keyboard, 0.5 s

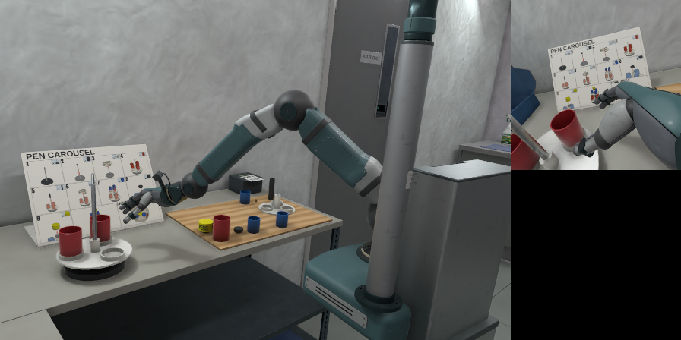R -353 435 1139, -74 60 -30, -37 0 93, 84, tips 15 -3 124, 21 96 126, 4 96 125. Camera 564, 2 24 97, 100 -7 0

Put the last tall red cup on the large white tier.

> d104 r19 w47 i1 e7 l1
